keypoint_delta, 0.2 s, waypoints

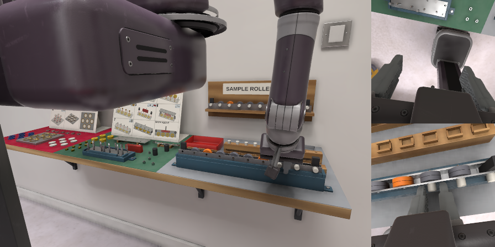R 253 265 536, 25 79 56, 91 0 -41, 22. L -305 15 715, 0 100 0, 91 0 -41, 94. Base. Camera 326, -1 24 97, 100 4 0

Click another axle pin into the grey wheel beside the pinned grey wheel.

R500500500 L500500500500500500500500500 B500500500
